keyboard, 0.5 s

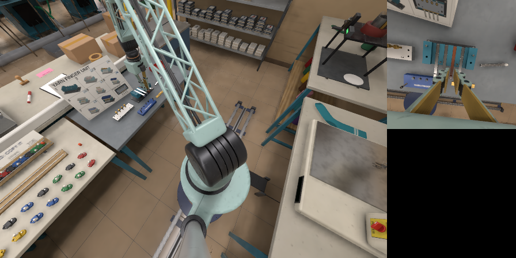R -384 741 833, 1 100 0, 51 -1 86, 16. Base. Camera 1653, 0 86 51, 100 0 0

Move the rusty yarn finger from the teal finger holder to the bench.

> f15 x16
